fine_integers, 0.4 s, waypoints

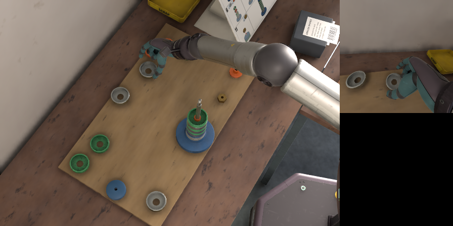R 733 -293 57, 37 34 -86, 67 -74 0, 50, tips 15 2 124, 15 91 125, 6 43 74, -10 40 66, -21 39 60. Camera 515 514 1500, 7 -41 -91, -98 -20 1
73250,-29275,5653,-26698,-10336,-7190,5029,1499,208,12424,1528,9125,12535,626,4349,7420,-981,4004,6624,-2109,3887,5968

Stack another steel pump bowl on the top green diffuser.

73175,-29240,3051,-26698,-10334,-7185,3717,1508,1163,12425,1532,8210,12534,628,4350,7431,-988,4010,6554,-2083,3878,5974
